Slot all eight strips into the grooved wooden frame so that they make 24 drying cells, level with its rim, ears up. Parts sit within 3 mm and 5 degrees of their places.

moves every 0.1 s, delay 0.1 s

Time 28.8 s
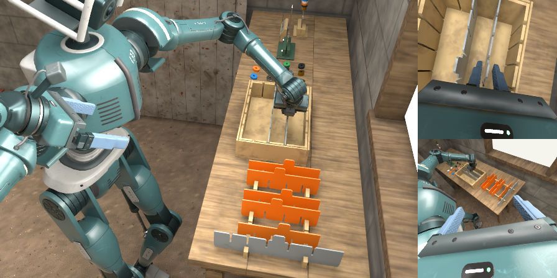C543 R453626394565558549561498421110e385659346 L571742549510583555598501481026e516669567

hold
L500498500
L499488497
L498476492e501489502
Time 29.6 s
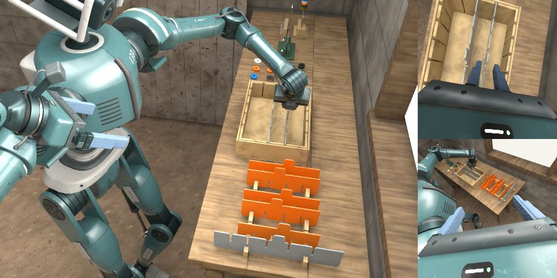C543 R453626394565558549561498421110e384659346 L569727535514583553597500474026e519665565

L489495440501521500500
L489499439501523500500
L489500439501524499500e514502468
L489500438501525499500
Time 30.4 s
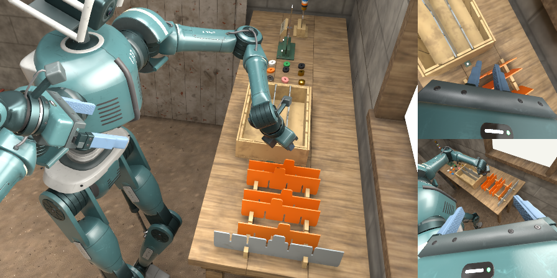C543 R453626394565558549561498421110e384659346 L559726480548582532555501417026e529668536

L488500437500524499500e504498460
L488500437500525499500
L487500437500525499500
L487501436500525500500
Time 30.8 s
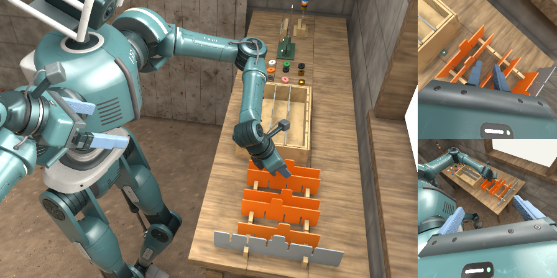C543 R453626394565558549561498421110e384659346 L554726452557581513521501402026e530668518

L487501436500524499500
L486502437499523499500
L486506440499519500500
L488509445499514500500
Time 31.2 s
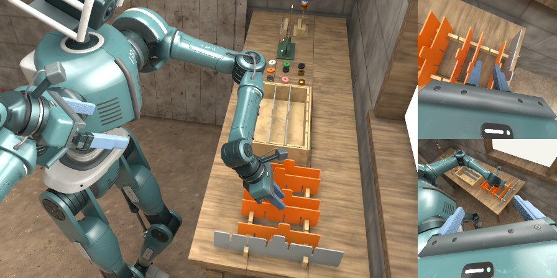C543 R453626394565558549561498421110e384659346 L548727425559580494488501401026e526669500

L491510459499508500500
L494509474
L497506488
hold
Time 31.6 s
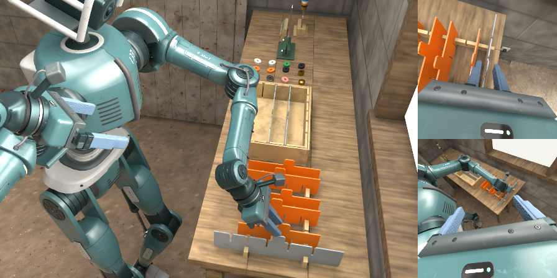C543 R453626394565558549561498421110e384659346 L545730411559580489481501402026e522671490

hold
hold
hold
L504507500500500499500
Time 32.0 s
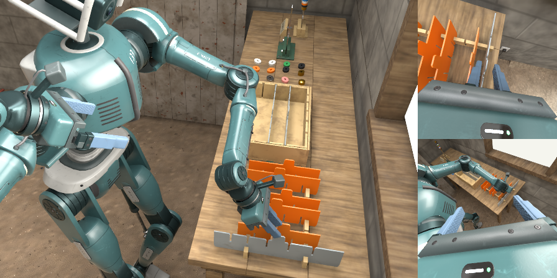C543 R453626394565558549561498421110e385659346 L545731412559580489481500402026e522672490

L507515499
L507520499
L507521499500500500490
L506519499
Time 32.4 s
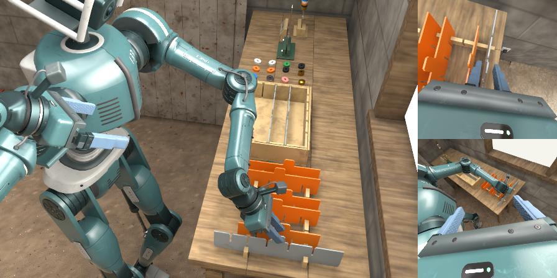C543 R453626394565558549561498421110e385659346 L548739411559580489481501402026e520675489

L505514499
L502508499
hold
hold
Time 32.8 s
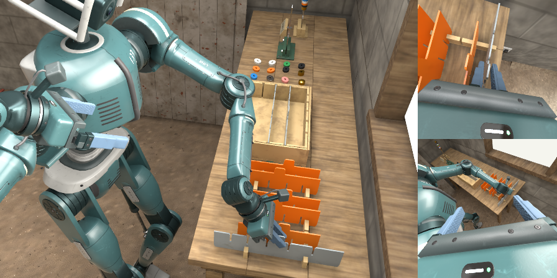C543 R453626394565558549561498421110e385659346 L550742411559580489481501402016e519677488

L500500500500500500484
hold
hold
hold
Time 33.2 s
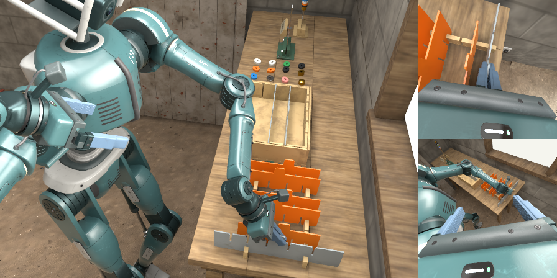C543 R453626394565558549561498421110e385659346 L550742411559580489481501402003e519677488

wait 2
L500489500e503491500
L500476500
L500463500
L499454502
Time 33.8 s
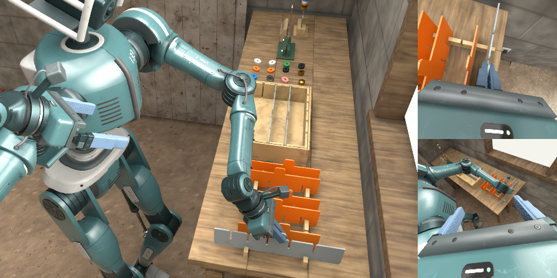C543 R453626394565558549561498421110e385659346 L550736411559580489481501402003e521672489

L500448510
L501449521500502500500
L501463538500508500500
L501480553500514500500
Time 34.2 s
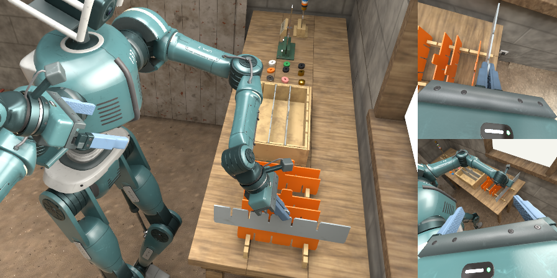C543 R453626394565558549561498421110e385659346 L549714417559580487478500402003e528662501

L501493560500519500500e514489578
L500499560501522500500
L499501560501524500500
L498501560500524500500
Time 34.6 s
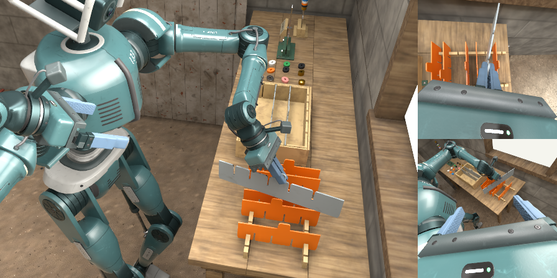C543 R453626394565558549561498421110e384659346 L549711443552580471450501413003e530658537

L498501561500524500500
L498501560501524501500e464493578
L497501559501524501500e458491569
L497500558500523500500
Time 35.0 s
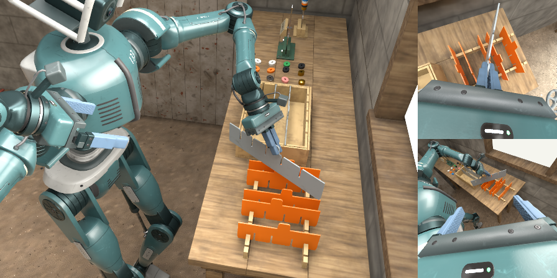C543 R453626394565558549561498421110e385659346 L548711469537581454422500437003e515656571

L498500556500522500500
L498500554501521500500
L498500554501522499500
L498501555501522500500
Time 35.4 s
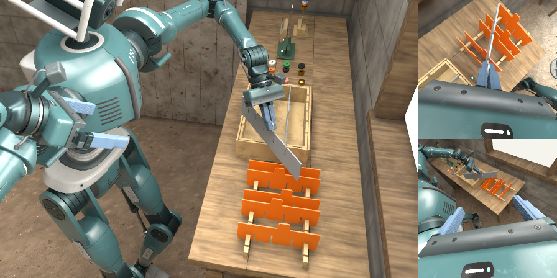C543 R453626394565558549561498421110e385659346 L547711494521581445406500465003e496655589

L497500557501523500500
L497500559500524500500
L497500561500523500500
L497500562501521500500e485502505
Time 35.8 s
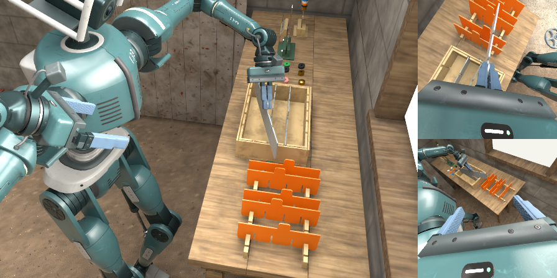C543 R453626394565558549561498421110e385659346 L546711519501581441400500498003e484654595

L498504560501517500500e488503504
L499511555500510500500e491502503
L500517543e494500501
L500521523501501500500e499500499
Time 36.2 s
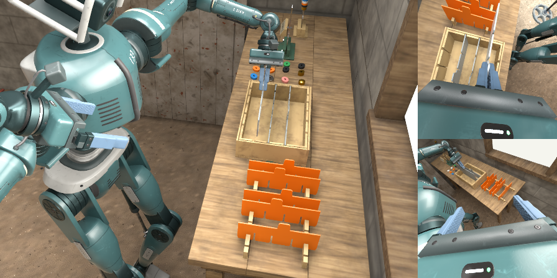C543 R453626394565558549561498421110e384659346 L545714544489581442402500518003e480655597

L500518509e502500498
L500509502e502501499
hold
hold
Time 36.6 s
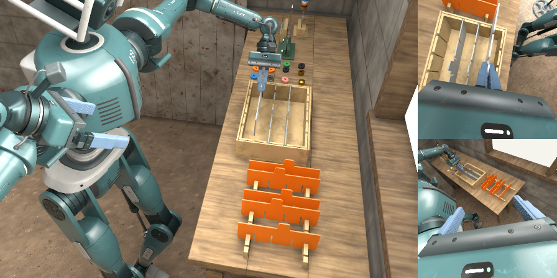C543 R453626394565558549561498421110e384659346 L544720549489581443402500519003e481655597

hold
L500505499
L500510499499500500500
L500512499
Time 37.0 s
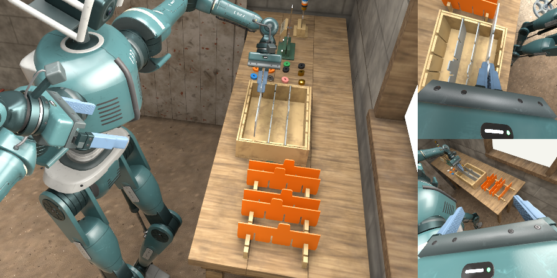C543 R453626394565558549561498421110e384659346 L544722548489581442402500519003e481655596

L500511500
L500512500
L500515500
L500519499
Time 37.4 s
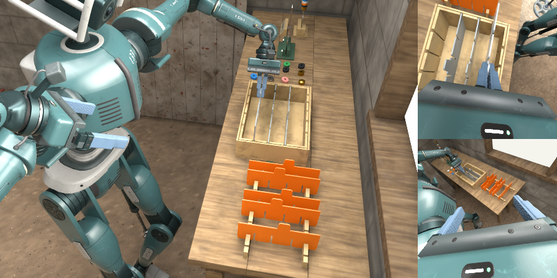C543 R453626394565558549561498421110e384659346 L544728548489581442402500519003e483656596

L501522500
L500524500
L500524500
L500520500
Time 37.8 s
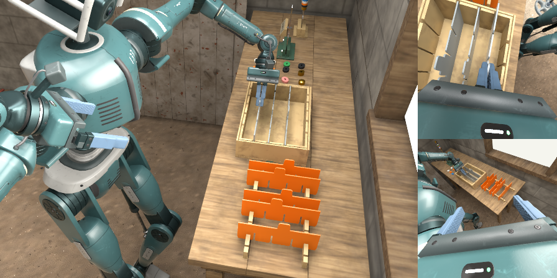C543 R453626394565558549561498421110e384659346 L544738548489581442402500519004e487656594

L501514500
L501507500
hold
hold
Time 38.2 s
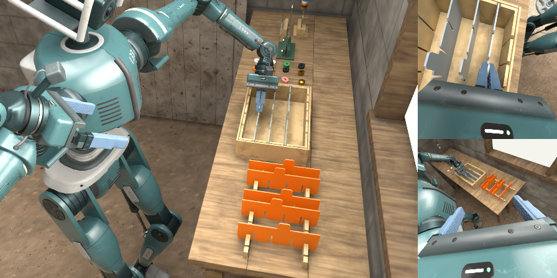C543 R453626394565558549561498421110e384659346 L544742548489581442402500519003e489657593

L500501500500500500523
hold
hold
hold
hold
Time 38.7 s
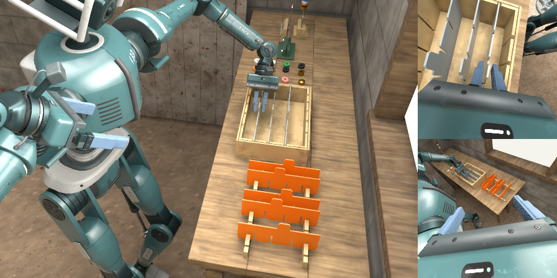C543 R453626394565558549561498421110e384659346 L544742548489581442402500519026e490657593

hold
L501493502
L501481505
L503469500500497500500
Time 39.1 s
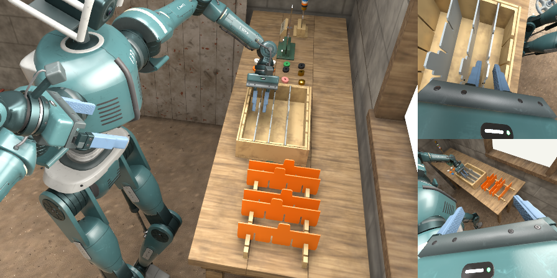C543 R453626394565558549561498421110e384659346 L544740549489581442402500519026e488656594

L507462487500492500500
L510467470501483500500
L512483457502472501500
L512495453502468501500
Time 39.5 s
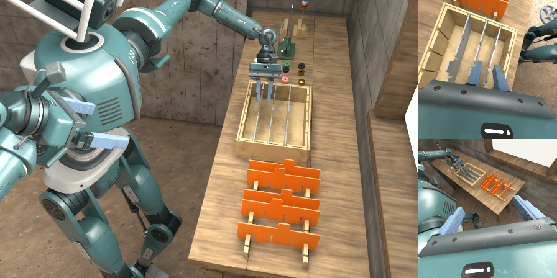C543 R453626394565558549561498421110e384659346 L548726540500582442400500500026e482655596

L511499459501470500500
L509500464501473500500
L508501466500474501500
L508501467500475501500
